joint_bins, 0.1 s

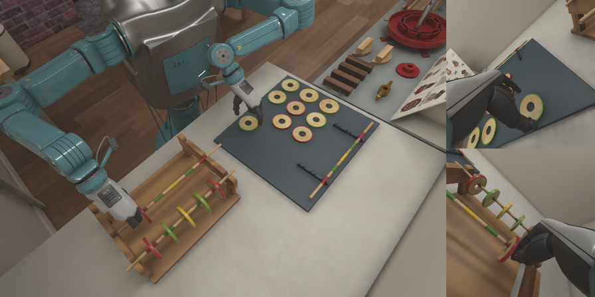R joints 120 78 -97 97 85 -61 15, 576 -437 104, 0 0 -100, 99 12 0, 0, tips 16 37 125, 16 54 126, 6 44 67. L joints 112 11 -97 115 62 -101 120, 483 14 47, 1 0 -100, -95 -31 -1, 48, tips 15 -3 125, 15 -90 126, 6 -43 74. Torso joints 169. Base. Camera 921 -379 742, -47 30 -83, 62 78 -7

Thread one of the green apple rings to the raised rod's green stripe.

128 128 128 128 128 128 128 0 128 128 128 128 128 128 128 128 128 128 128 128 128 128 128 128 130 128 128 128 128 128 128 128 128 128 128 128 128 128
